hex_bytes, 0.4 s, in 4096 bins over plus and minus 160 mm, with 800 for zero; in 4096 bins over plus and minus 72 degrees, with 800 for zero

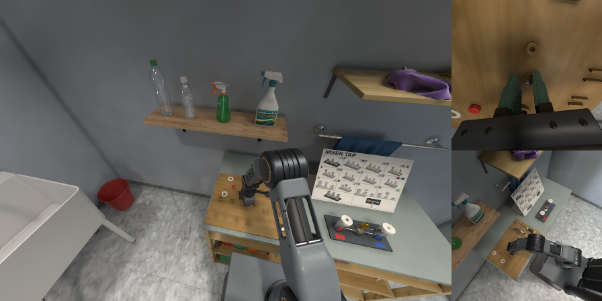R 116 776 425, 0 100 0, 10 0 -100, 20. Base. Camera 808, 0 68 74, 100 0 0

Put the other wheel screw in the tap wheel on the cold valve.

800800800800800800FF5800800800
